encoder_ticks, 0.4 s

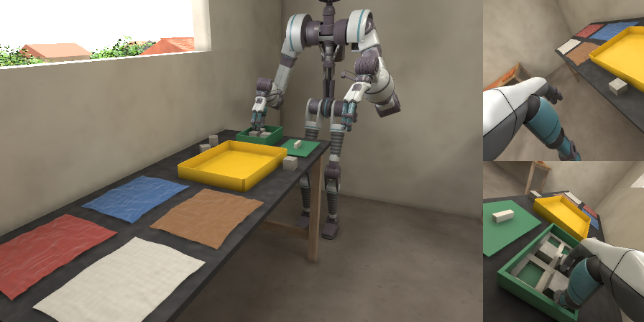R joints -3 22 -5 130 13 -81 12, 470 -231 76, 0 -3 -100, 99 11 -1, 47, tips 21 25 153, 30 93 155, 5 92 155. L joints 33 25 -3 101 24 -88 8, 723 350 214, 0 0 -100, -100 0 0, 119, tips 21 13 152, 30 -130 154, 6 -130 154. Torso joints 569. Base. Camera 2142 700 565, -79 -50 -35, -53 85 -3
2018,2293,1986,3527,2198,1130,2182,47,21,25,153,30,93,155,5,92,155,2427,2336,2012,3196,2323,1043,2133,119,21,13,152,30,-130,154,6,-130,154,569,0,0,2048

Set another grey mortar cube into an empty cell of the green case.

2031,2296,1989,3544,2205,1103,2185,56,21,19,153,30,98,155,5,97,155,2427,2336,2012,3197,2323,1043,2133,119,21,13,152,30,-130,154,6,-130,154,569,0,0,2048
